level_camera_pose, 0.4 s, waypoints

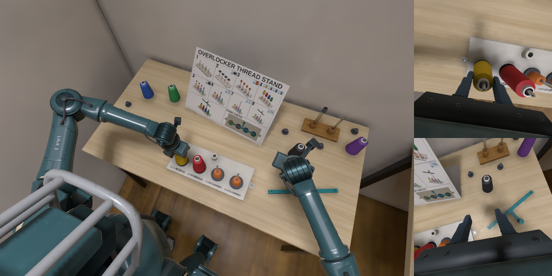R 244 751 264, 22 89 41, 88 0 -47, 53. L -158 858 354, 5 99 9, 89 0 -46, 42. Base. Camera 963, -5 90 44, 100 5 0
R561688316522589541588500453053 L460714338505599509589500454042 B500500500

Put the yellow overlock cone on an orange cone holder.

L461715339505599509589500454053
